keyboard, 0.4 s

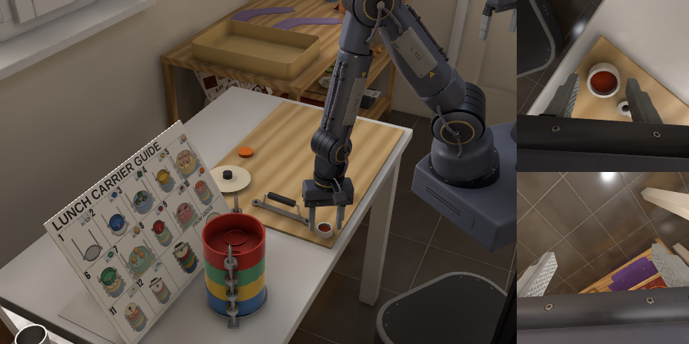R 711 640 1624, 0 100 0, -88 0 -48, 110. L 151 882 1029, 0 100 0, -100 0 -8, 54. Base. Camera 918, -1 58 82, 100 1 0

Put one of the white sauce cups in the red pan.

L> d1 f8 s1
